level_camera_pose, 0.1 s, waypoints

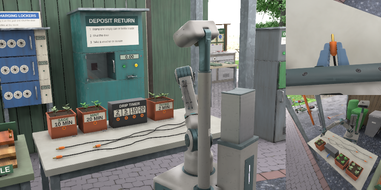R 353 520 2037, 35 82 46, 80 0 -60, 14. Base. Camera 602, -1 20 98, 100 4 0
R588630759535582546580500440014 B500500500

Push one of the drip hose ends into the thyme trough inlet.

R581627754523582552592500460001 B501500500
